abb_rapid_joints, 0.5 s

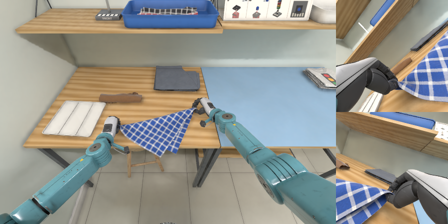R joints 41 9 -28 39 -73 11 117, 673 -142 831, 43 44 -79, 88 1 48, 1, tips 16 42 122, 21 56 123, 4 60 124. L joints 15 27 -36 87 -43 -36 80, 559 244 831, 56 6 -82, -82 -8 -57, 0, tips 15 -43 123, 21 -54 125, 4 -53 124. Torso joints 370. Base. Head 0 49. Camera 126 0 1424, 66 0 -75, 0 -100 0
T_ROB_R: MoveAbsJ [41.3,9.2,-28.2,38.8,-72.6,11.5,117.3], vmax, fine, tool0;
T_ROB_R: g_MoveTo 1.1;
T_ROB_R: Set_thumb [16.3,41.9,121.5];
T_ROB_R: Set_index [21.1,56.3,123.5];
T_ROB_R: Set_middle [4.2,59.6,123.6];
T_ROB_L: MoveAbsJ [15.1,27.3,-36.0,87.0,-43.0,-36.3,80.5], vmax, fine, tool0;
T_ROB_L: g_MoveTo 0.0;
T_ROB_L: Set_thumb [15.4,-42.9,122.8];
T_ROB_L: Set_index [21.3,-54.1,125.3];
T_ROB_L: Set_middle [3.9,-53.4,124.0];
Set_torso [370.5];
Set_base [0.0,0.0,0.0];
Set_head [0.0,48.6];

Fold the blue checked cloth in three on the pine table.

T_ROB_R: MoveAbsJ [43.5,6.1,-21.9,32.5,-70.1,14.5,108.2], vmax, fine, tool0;
T_ROB_R: g_MoveTo 0.0;
T_ROB_R: Set_thumb [16.6,44.5,120.7];
T_ROB_R: Set_index [20.8,53.9,122.5];
T_ROB_R: Set_middle [4.1,59.8,123.3];
T_ROB_L: MoveAbsJ [16.3,26.5,-36.0,85.3,-42.8,-35.6,80.3], vmax, fine, tool0;
T_ROB_L: Set_thumb [16.6,-52.1,118.9];
T_ROB_L: Set_index [20.5,-46.4,121.8];
T_ROB_L: Set_middle [4.1,-52.0,123.5];
Set_base [-0.1,0.0,0.0];
Set_head [0.0,48.5];
